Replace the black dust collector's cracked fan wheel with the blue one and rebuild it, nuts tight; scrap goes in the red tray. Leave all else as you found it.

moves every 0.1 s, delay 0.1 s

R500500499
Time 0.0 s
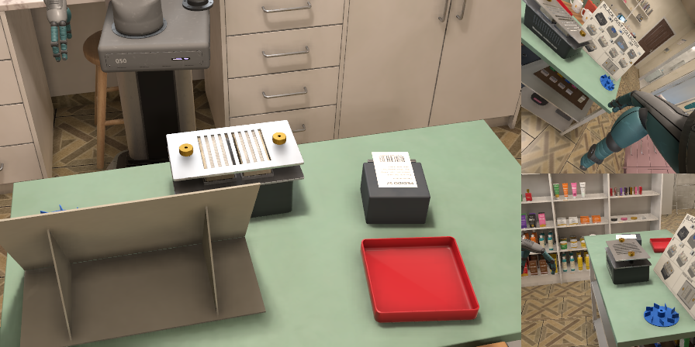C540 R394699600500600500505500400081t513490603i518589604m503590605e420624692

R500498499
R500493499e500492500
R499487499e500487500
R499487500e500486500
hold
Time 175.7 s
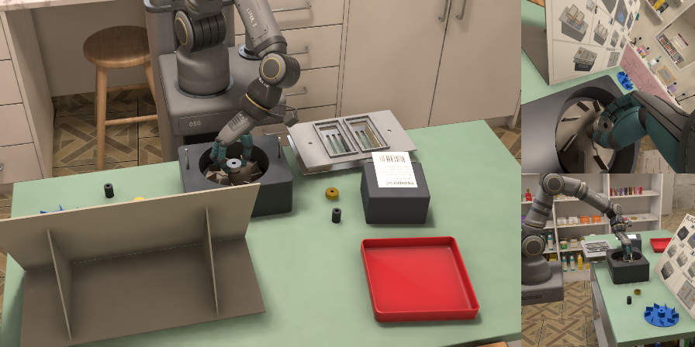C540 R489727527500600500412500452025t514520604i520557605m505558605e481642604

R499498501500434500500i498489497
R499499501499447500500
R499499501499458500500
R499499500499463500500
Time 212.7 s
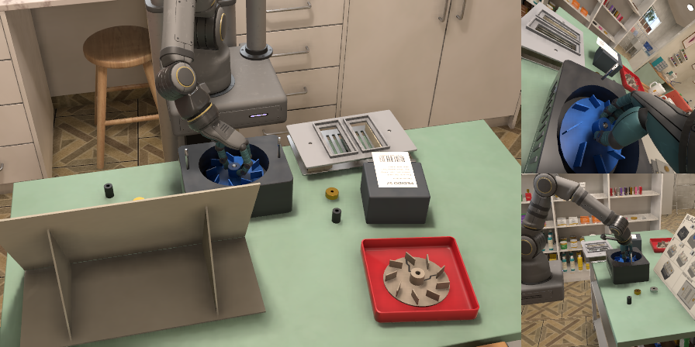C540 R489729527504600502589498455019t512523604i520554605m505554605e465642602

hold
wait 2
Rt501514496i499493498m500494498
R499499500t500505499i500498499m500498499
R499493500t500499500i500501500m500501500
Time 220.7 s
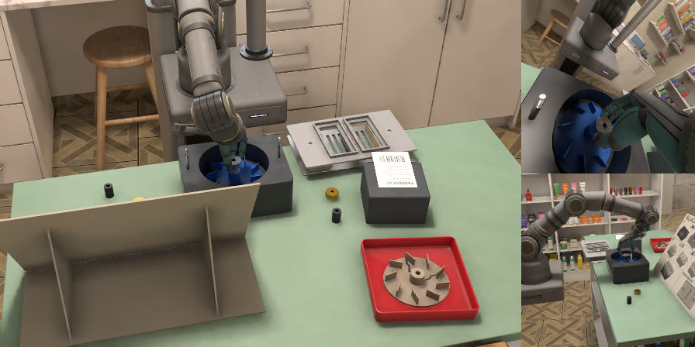C540 R489725528500600500538500592025t513519604i520556605m506557605e469660577

Rt503515496i499493498m499493497
R499501500t503516496m499492497
Rt503518495i498492498m500491497
Rt503521494i498491497
Ri498490497m500490496
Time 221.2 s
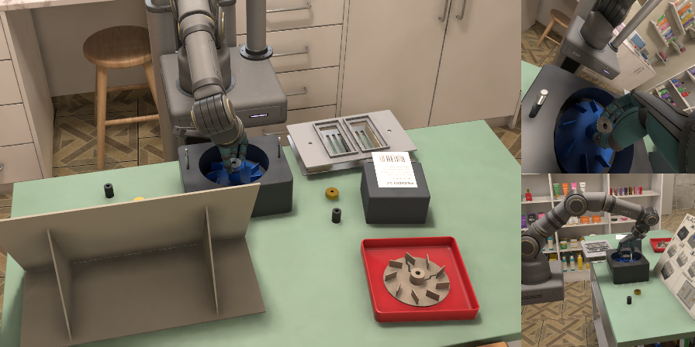C540 R489727528500600500538500592025t513519604i520557605m505557605e469661577

R499500500500509500500t504530489i498486495m499486494
R499500500500525500500t505532487i498485495m499485493
R500500500500544500500m499485494e491481516
R500500500500561499500
R500500500500571499500i499484495
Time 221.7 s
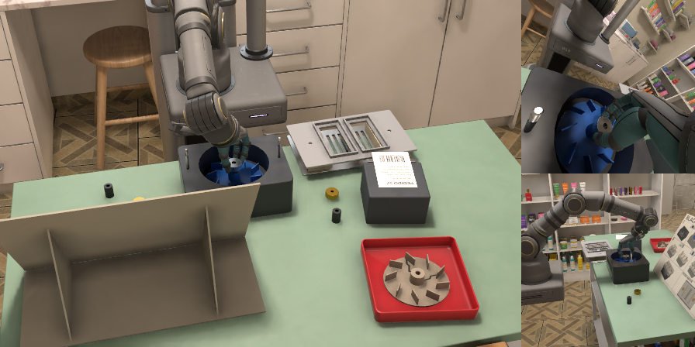C540 R489727528500600500551500586024t513520604i519556605m505557605e468658579

R500500499500577499500
R501500499500579499500
R500500499500580499500
R500500499500581499500
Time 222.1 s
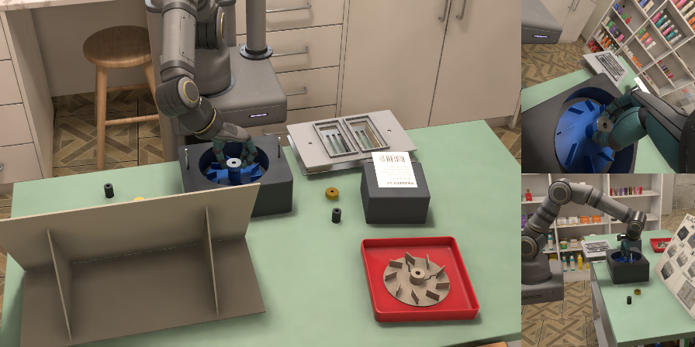C540 R489727527500600500598500518024t514520604i520556605m504557605e465648591

R500500499500581500500
R500500500500573500500
R500500500499559499500t502531488
R500500500499547499500
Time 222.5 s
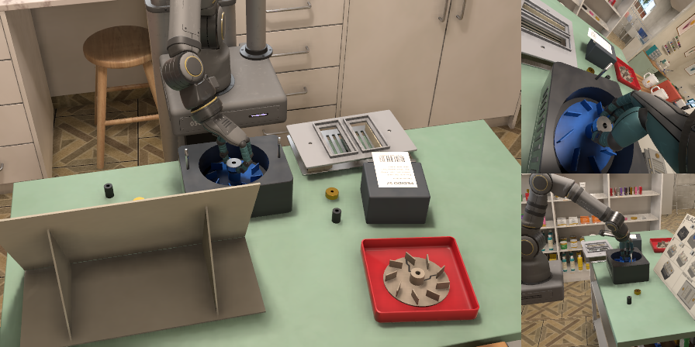C540 R489727527499600501577501436024t514520604i520556605m504556605e468639608

R499500500500539500500
R500500500500535500500
R500500499500533500500
R500500499499530500500
